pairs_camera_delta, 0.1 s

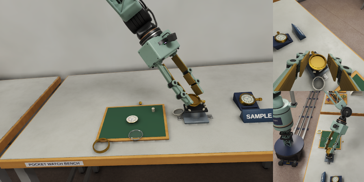R 200 10 730, 59 81 1, -68 51 -53, 58. Camera 489, -9 -87 -48

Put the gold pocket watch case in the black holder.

position x=+8 y=+5 z=+12 rotation rx=-13.8 ry=-1.4 rz=-8.6 grip=-5
